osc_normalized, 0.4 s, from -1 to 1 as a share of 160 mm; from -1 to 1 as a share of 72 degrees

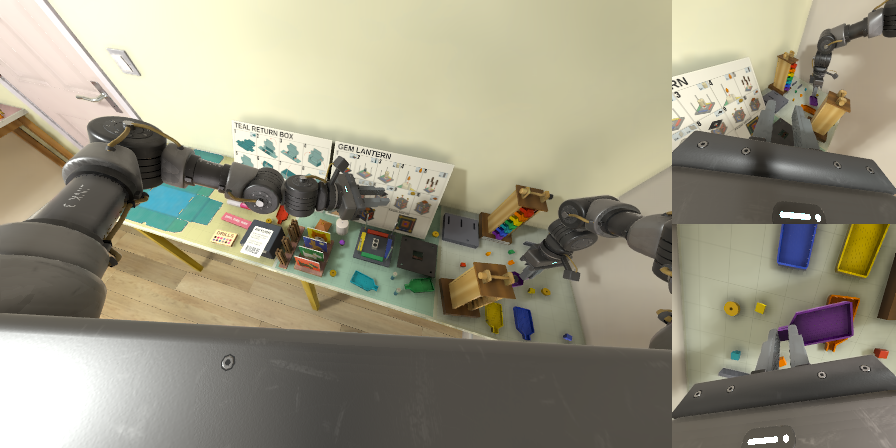R 406 -625 71, -22 -5 -98, -20 98 -1, 14. L 490 -96 350, 27 -92 -28, -96 -28 1, 25. Base. Camera 120 2 797, 53 3 -85, 5 -100 0

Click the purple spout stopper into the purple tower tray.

[-0.061, 0.044, 0.069, 0.008, -0.001, -0.411, 1.00, 0.000, 0.000, 0.000, 0.000, 0.000, 0.000, 0.55, 0.000, 0.000, 0.000]
